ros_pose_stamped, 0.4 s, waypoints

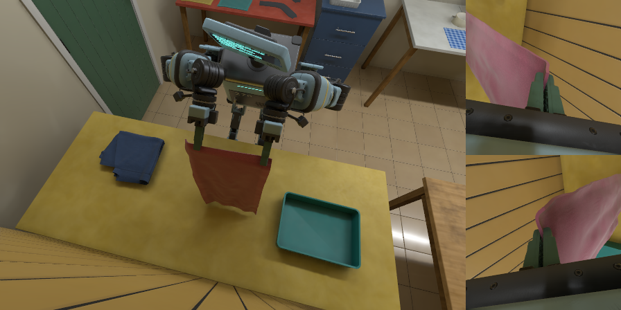R 654 -101 549, 71 0 -71, -71 -1 -71, 3. L 653 102 546, 71 1 -71, 71 1 71, 3. Base. Camera 962 65 1126, -46 -9 -88, -23 97 3
right_pose: {position: {x: 0.6535, y: -0.1013, z: 0.5491}, orientation: {x: -0.656, y: 0.650, z: -0.270, w: 0.271}}
right_gripper: {position: 0.0026}
left_pose: {position: {x: 0.6532, y: 0.1024, z: 0.5456}, orientation: {x: 0.650, y: 0.657, z: 0.271, w: 0.269}}
left_gripper: {position: 0.0030}
base: {forward: 0.0000, left: 0.0000, turn_left: 0.000}

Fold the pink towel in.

right_pose: {position: {x: 0.6765, y: -0.1008, z: 0.5358}, orientation: {x: -0.654, y: 0.653, z: -0.271, w: 0.270}}
right_gripper: {position: 0.0000}
left_pose: {position: {x: 0.6771, y: 0.1028, z: 0.5315}, orientation: {x: 0.651, y: 0.657, z: 0.271, w: 0.268}}
left_gripper: {position: 0.0002}
base: {forward: 0.0000, left: -0.0002, turn_left: 0.000}
